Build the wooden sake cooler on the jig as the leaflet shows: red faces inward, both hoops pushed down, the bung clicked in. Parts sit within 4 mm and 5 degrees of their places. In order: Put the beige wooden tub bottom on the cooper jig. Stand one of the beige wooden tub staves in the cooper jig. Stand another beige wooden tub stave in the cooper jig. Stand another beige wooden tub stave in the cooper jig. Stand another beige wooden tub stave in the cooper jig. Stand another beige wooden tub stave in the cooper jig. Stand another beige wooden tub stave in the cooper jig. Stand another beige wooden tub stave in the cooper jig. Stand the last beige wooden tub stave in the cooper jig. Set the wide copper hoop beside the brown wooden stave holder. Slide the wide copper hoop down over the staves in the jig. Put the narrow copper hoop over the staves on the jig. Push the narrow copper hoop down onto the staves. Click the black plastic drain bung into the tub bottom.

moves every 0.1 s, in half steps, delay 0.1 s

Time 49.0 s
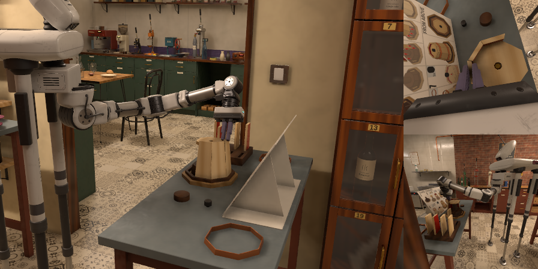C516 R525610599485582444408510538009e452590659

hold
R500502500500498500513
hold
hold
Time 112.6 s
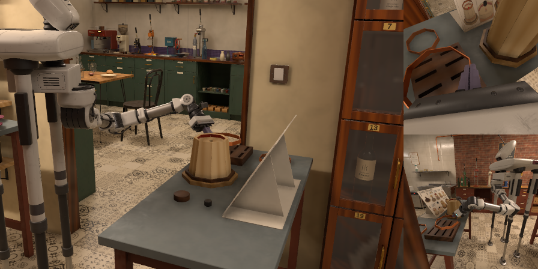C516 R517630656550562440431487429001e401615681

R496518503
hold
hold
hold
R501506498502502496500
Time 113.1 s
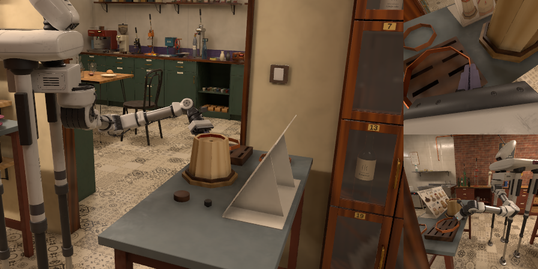C516 R517634657550563440431487429001e400618680

R501512498
R500516500
R500516500
R500514500
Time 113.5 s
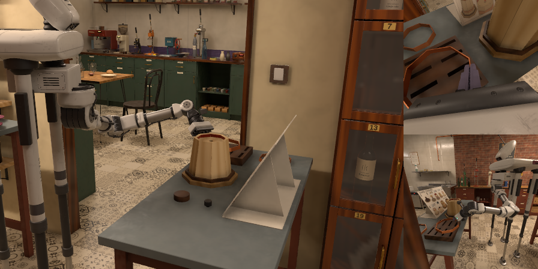C516 R517636657550562440430488430001e400619680

R500510500
R499506502
R499504502
hold
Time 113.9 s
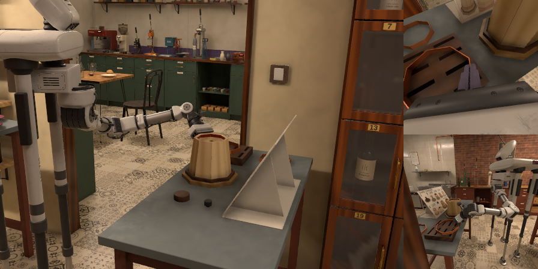C516 R517638657550562440430488430001e400621679

hold
R500500500501500498525
hold
hold
hold
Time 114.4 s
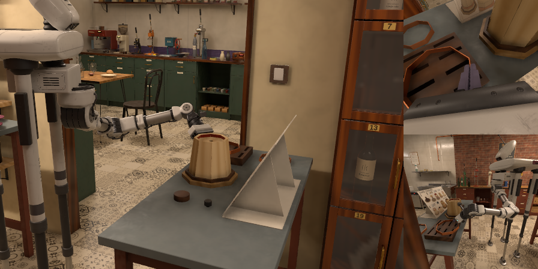C516 R517639657550562440430489430015e400621679

hold
hold
R500496500
R501482498
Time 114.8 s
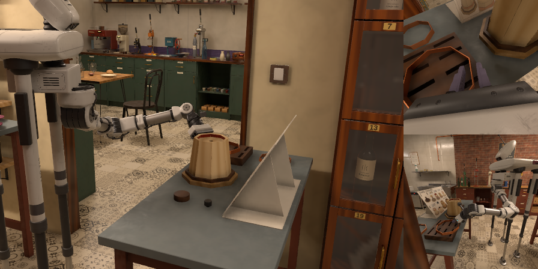C516 R517638657551562440430489430026e399621679

R500466500501500498500
R500458504506500488500
R496456512511500479500
R491458518515502472500
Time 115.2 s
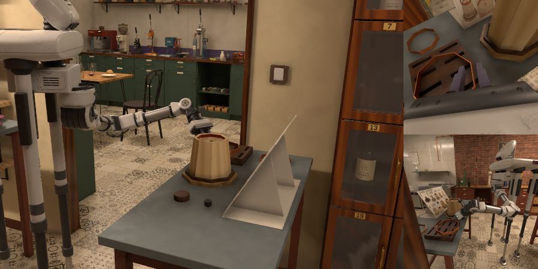C516 R517631657554561442429496429026e399619680

R486462522516502468500
R483468525516502468500
R480474526519502467500
R480480526519502467500
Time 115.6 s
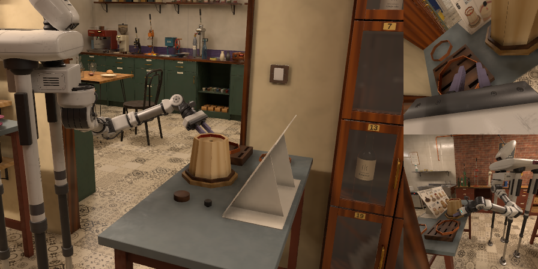C516 R513623663569552449431525432026e389624679

R482484527518502469500
R483488525520502470500
R483492525520502470500
R484494523520502470500
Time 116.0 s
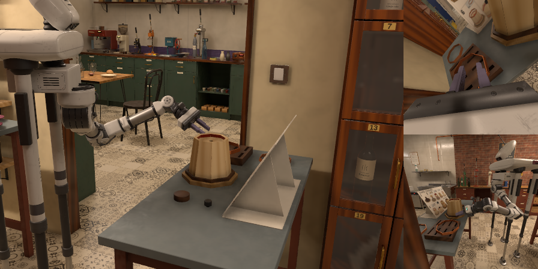C516 R509620668578543455437547438026e384629676

R486498522520502470500
R486504522523502469500
R486508522522502471500
R487510520524502472500
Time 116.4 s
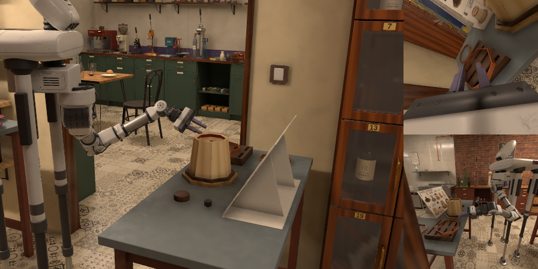C516 R506620673586531459450569448026e379638670

R490514520524502472500
R491520518524502472500
R493524519524502472500
R494528517525502473500
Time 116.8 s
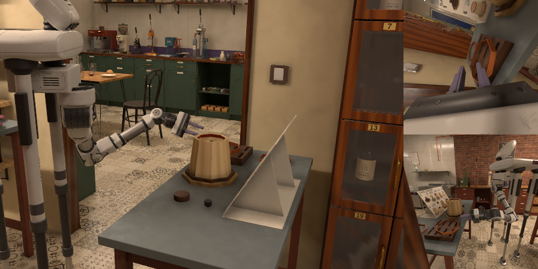C516 R504623677591519462467587462026e377648662

R496534516524502474500
R500542513524502474500
R502546510527502473500
R505546507526502475500
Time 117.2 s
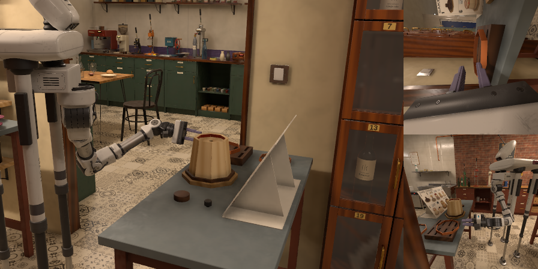C516 R504632680593505463488598483026e380658651

R508542506525502477500
R508530502521502481500
R507514499514500487500
R504504502
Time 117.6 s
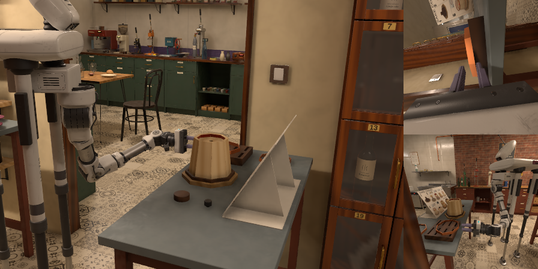C516 R505639681593497463502600498026e383661647

R502502501503500499500
R500500500
hold
R501500498
R509500496
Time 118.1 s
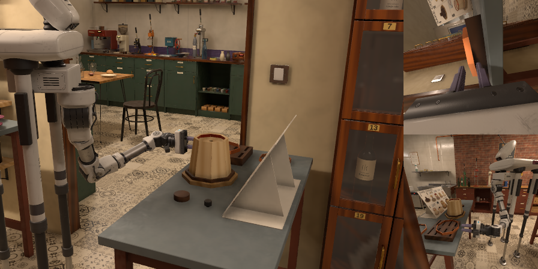C516 R505639681593497462503600499026e383661647

R518500491498502499500
R518500491
R517500493
R514500494
